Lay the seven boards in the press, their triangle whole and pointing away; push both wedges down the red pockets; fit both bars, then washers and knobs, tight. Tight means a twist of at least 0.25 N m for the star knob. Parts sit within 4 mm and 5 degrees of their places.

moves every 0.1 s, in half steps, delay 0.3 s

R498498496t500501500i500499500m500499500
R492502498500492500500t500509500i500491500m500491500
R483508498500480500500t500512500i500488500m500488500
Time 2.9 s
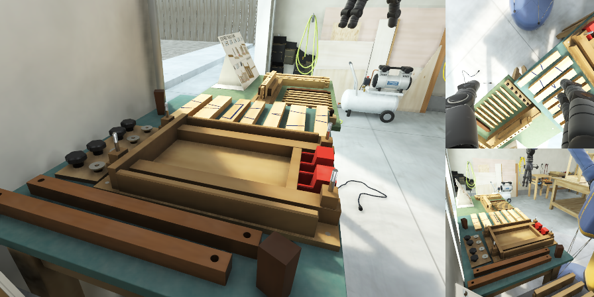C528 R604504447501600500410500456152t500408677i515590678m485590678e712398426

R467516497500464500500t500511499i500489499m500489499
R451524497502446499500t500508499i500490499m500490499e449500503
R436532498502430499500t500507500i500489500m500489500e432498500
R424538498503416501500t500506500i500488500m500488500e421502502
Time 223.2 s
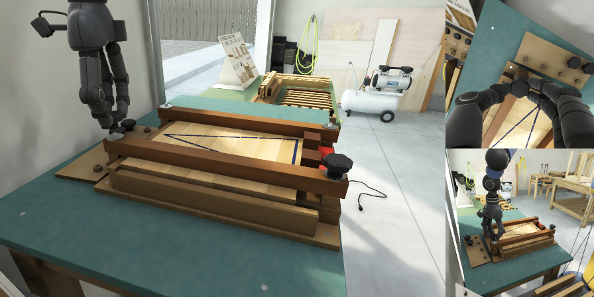C528 R450542361500600500490500599030t500473676i515525678m485526678e537396397

hold
hold
hold
hold
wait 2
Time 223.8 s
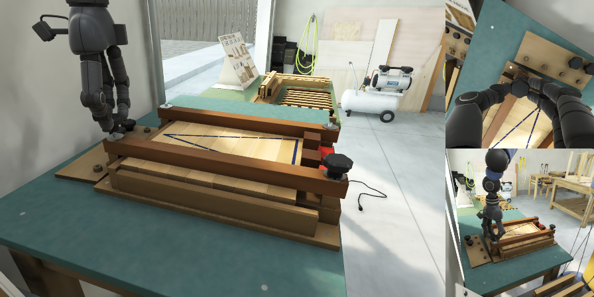C528 R450543361500600499490501600030t500473676i515525678m485526678e537396397

R502500499
R502502499
R502502499
R501502497
R501504497
R501504497
R501504497
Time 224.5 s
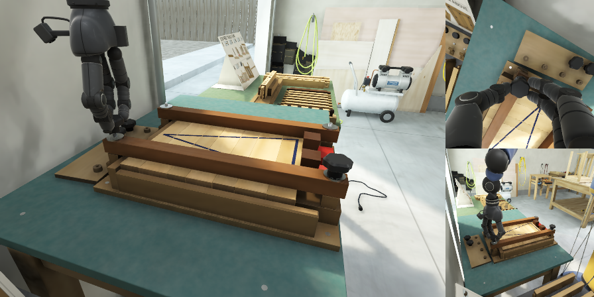C528 R450544362500600499490501600030t500473676i515525678m485526678e537397398

R501502497503506501500
R501500497502538499500
R501498497500570500500
R502498499500582500500
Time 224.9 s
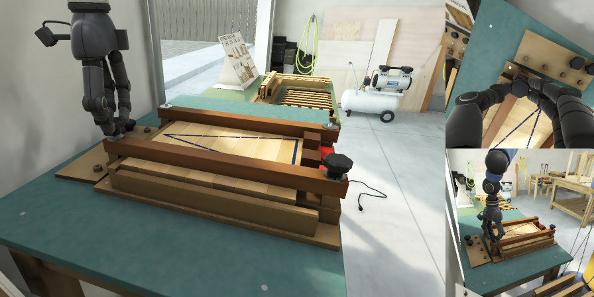C528 R450545362500600499490501600030t500473676i515525678m485526678e537398397

R502498499500586500500
R502498499500586500500
R502498499500586500500
R502498499502584499500
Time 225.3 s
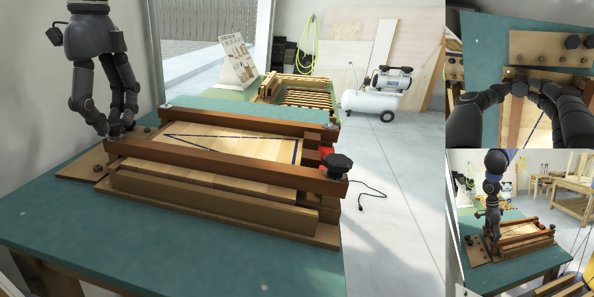C528 R450546362500600500534500594030t500473676i515525678m485525678e538404400

R502498499502586499500
R502498499500584500500
R502498499500578500500e503532505
R502498499500548500500
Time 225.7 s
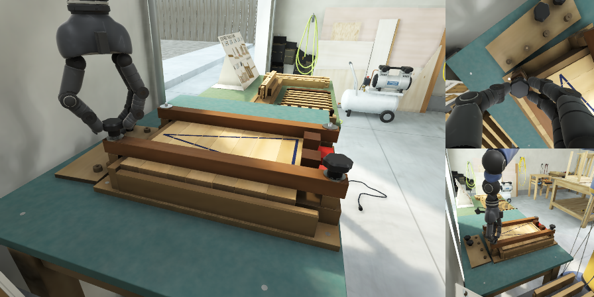C528 R450546362500600500585500553030t500473676i515525678m485525678e540412404

hold
R502498499502502499500
hold
Rt500511496i500493498m500491497
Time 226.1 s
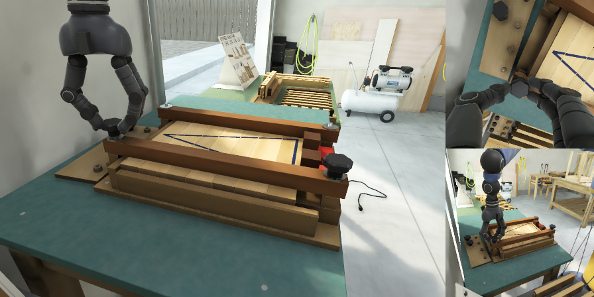C528 R450546362500600499600500502030t500473676i515525678m485525678e542418406

Rt500504499i500498499m500497499
R502496499t500499500i500501500m500501500
Rt500498500i500502500m500502500
Rt500497500i500503500m500503500
Rt500496500i500504500m500504500
Rt500494500i500506500m500506500
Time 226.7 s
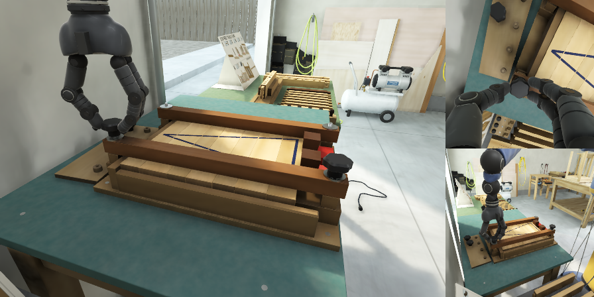C528 R450546362500600500600500501031t500472676i515525678m485526678e542418406

Rt500496500i500505500
hold
hold
hold
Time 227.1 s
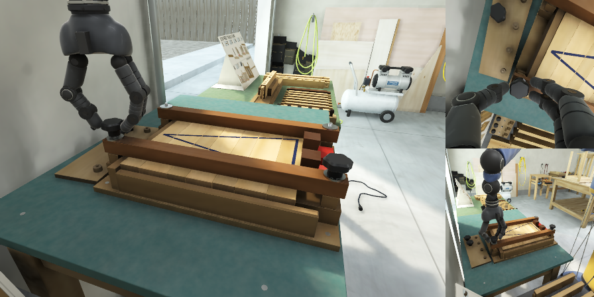C528 R450545362501600500600499501041t500467677i515530678m485531678e542418406

hold
R505498497
R510498497
R513498500
R517498518
R523498535t500501500
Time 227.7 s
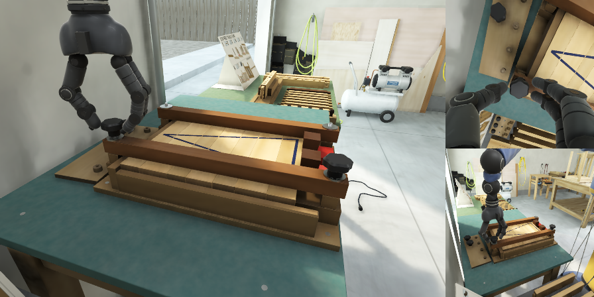C528 R451545362501600500600499501046t500465677i515533678m485533678e542418406

R539498531
R551498514t500504499
R551498489500500500500t500505499
R545498466t500506499
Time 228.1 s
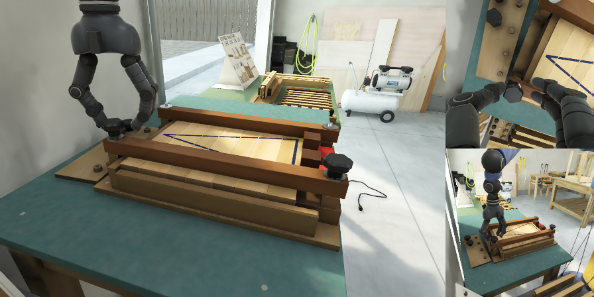C528 R454545366500600500600500501049t500462677i515533678m485534678e545417410

R527498449
R504500441
R479500445
R461500457t500495501e460506460
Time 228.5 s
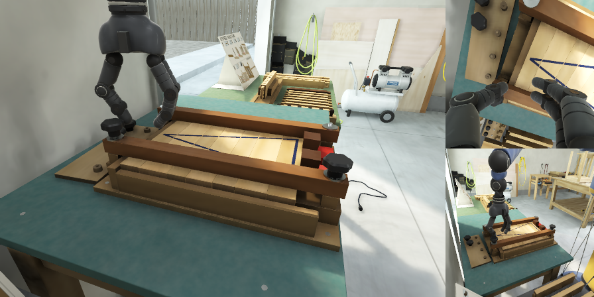C528 R464545367500600500600500500044t500467676i515533678m485534678e552417417

R451500481t500492502e463500461
R447498506t500490502
R457498530t500489503
R473498551t500490502
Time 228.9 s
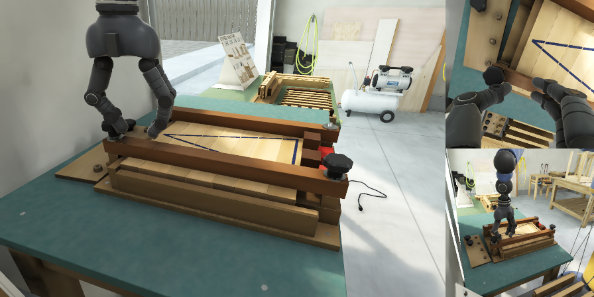C528 R462546356500600500600500501038t500473675i515533678m485534678e546418411

R497498554t500496501
R518496547
R539496529t500502500
R549498510t500504499
